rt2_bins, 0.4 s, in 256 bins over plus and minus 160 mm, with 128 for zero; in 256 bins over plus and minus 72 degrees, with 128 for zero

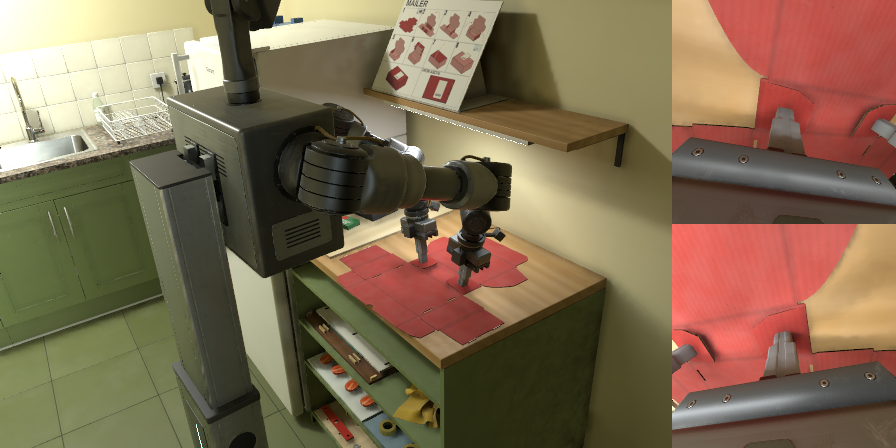R 578 -40 19, 0 18 -98, -1 -98 -18, 0. L 580 123 20, -1 -18 -98, -3 -98 18, 0. Base. Camera -369 -974 843, 47 77 -43, 83 -55 -8

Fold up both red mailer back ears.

0 115 125 158 127 128 128 255 115 132 158 129 128 128 255 128 128 128
